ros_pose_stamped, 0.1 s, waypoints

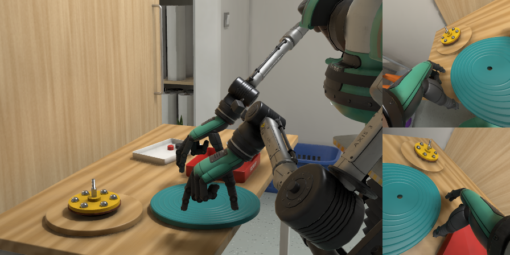R 331 -358 857, 1 9 -100, 100 -10 0, 94, tips 18 -8 124, 24 101 125, 6 101 125, -10 40 66, -22 39 60. L 335 -101 860, 2 -10 -100, -100 0 -2, 64, tips 16 7 124, 15 -100 125, 6 -44 74, -10 -40 66, -21 -39 60. Base. Camera 423 933 1292, -5 -97 -25, -100 5 -1
right_pose: {position: {x: 0.3312, y: -0.3581, z: 0.8574}, orientation: {x: -0.740, y: -0.671, z: -0.032, w: 0.029}}
right_gripper: {position: 0.0942}
right_thumb: {thumb_x: 0.0175, thumb_y: -0.0082, thumb_z: 0.1242}
right_index: {index_x: 0.0239, index_y: 0.1006, index_z: 0.1251}
right_middle: {middle_x: 0.0064, middle_y: 0.1013, middle_z: 0.1252}
right_ring: {ring_x: -0.0096, ring_y: 0.0401, ring_z: 0.0660}
right_little: {little_x: -0.0217, little_y: 0.0387, little_z: 0.0598}
left_pose: {position: {x: 0.3354, y: -0.1006, z: 0.8598}, orientation: {x: 0.708, y: -0.705, z: 0.040, w: 0.027}}
left_gripper: {position: 0.0639}
left_thumb: {thumb_x: 0.0158, thumb_y: 0.0067, thumb_z: 0.1244}
left_index: {index_x: 0.0154, index_y: -0.1004, index_z: 0.1251}
left_middle: {middle_x: 0.0064, middle_y: -0.0438, middle_z: 0.0739}
left_ring: {ring_x: -0.0098, ring_y: -0.0405, ring_z: 0.0661}
left_little: {little_x: -0.0209, little_y: -0.0390, little_z: 0.0599}
base: {forward: 0.0000, left: 0.0000, turn_left: 0.000}

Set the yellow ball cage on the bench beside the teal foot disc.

right_pose: {position: {x: 0.3311, y: -0.3575, z: 0.8589}, orientation: {x: -0.740, y: -0.672, z: -0.032, w: 0.030}}
right_gripper: {position: 0.0924}
right_thumb: {thumb_x: 0.0154, thumb_y: -0.0067, thumb_z: 0.1242}
right_index: {index_x: 0.0235, index_y: 0.1007, index_z: 0.1251}
right_middle: {middle_x: 0.0067, middle_y: 0.1015, middle_z: 0.1253}
right_ring: {ring_x: -0.0097, ring_y: 0.0402, ring_z: 0.0656}
right_little: {little_x: -0.0215, little_y: 0.0387, little_z: 0.0597}
left_pose: {position: {x: 0.3356, y: -0.1010, z: 0.8612}, orientation: {x: 0.706, y: -0.707, z: 0.036, w: 0.024}}
left_gripper: {position: 0.0644}
left_thumb: {thumb_x: 0.0156, thumb_y: 0.0070, thumb_z: 0.1243}
left_index: {index_x: 0.0153, index_y: -0.1007, index_z: 0.1251}
left_middle: {middle_x: 0.0064, middle_y: -0.0438, middle_z: 0.0731}
left_ring: {ring_x: -0.0099, ring_y: -0.0405, ring_z: 0.0646}
left_little: {little_x: -0.0214, little_y: -0.0391, little_z: 0.0585}
base: {forward: 0.0003, left: 0.0000, turn_left: 0.000}
